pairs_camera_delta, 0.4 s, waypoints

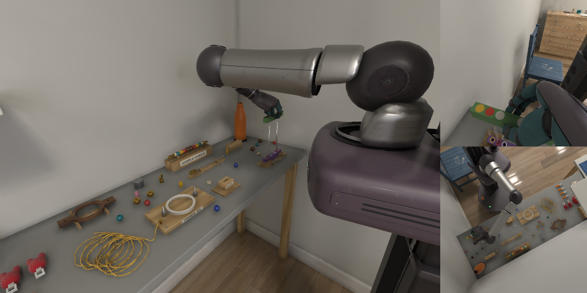R 243 -145 932, 40 60 69, 75 22 -62, 15, tips 16 31 124, 24 61 125, 6 61 125, -10 43 56, -22 41 51. Base. Camera 468, -5 -92 -39

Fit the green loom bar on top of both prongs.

position x=+0 y=+8 z=+4 rotation rx=-3.8 ry=-0.5 rz=+4.4 grip=-15 thumb thumb_x=+3 thumb_y=+16 thumb_z=-5 index index_x=-1 index_y=-8 index_z=-3 middle middle_x=-1 middle_y=-7 middle_z=-3 ring ring_x=+0 ring_y=+1 ring_z=-1 little little_x=+1 little_y=-1 little_z=+1 | base forward=+0 left=+0 turn_left=+0.0
